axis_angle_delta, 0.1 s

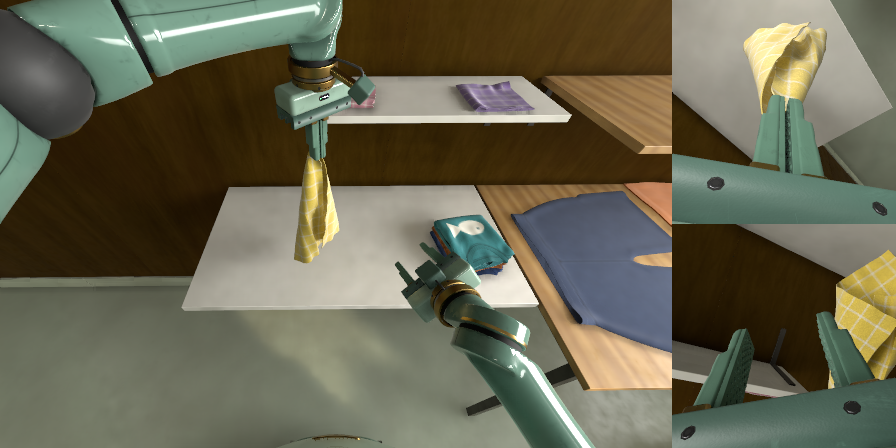R 425 -152 1007, 88 19 -43, -41 77 -50, 51. L 544 34 1173, 5 1 -100, -63 77 -2, 2. Base. Head 0 48. Camera 122 0 1444, 67 0 -74, 0 -100 0

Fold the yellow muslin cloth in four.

right rotation: 0.66 0.15 0.74 0.1
left position: 0.1 -0.7 0.1; rotation: 0.00 0.06 1.00 9.0; gripper: 0.0
base: 0.0 0.0 0.0
